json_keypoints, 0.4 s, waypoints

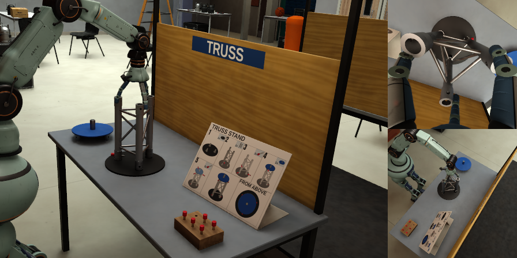R 532 -18 1008, 1 0 -100, 28 96 0, 142, tips 0 -83 146, 76 37 146, -63 47 147. Base. Camera -548 -1309 1484, 70 63 -33, 68 -73 6
{"arm": {"points": [531.7, -18.1, 1128.3, 509.9, -95.5, 1007.9, 554.8, 60.2, 1008.6], "thumb": [0.0, -82.7, 146.3], "index": [76.0, 37.2, 145.5], "middle": [-63.1, 47.2, 147.2]}, "base": [0.0, 0.0, 0.000]}

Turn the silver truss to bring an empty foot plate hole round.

{"arm": {"points": [532.8, -18.9, 1128.0, 464.3, -62.1, 1008.0, 601.1, 24.8, 1008.0], "thumb": [0.0, -81.1, 146.8], "index": [66.9, 42.2, 147.8], "middle": [-79.1, 37.5, 143.3]}}
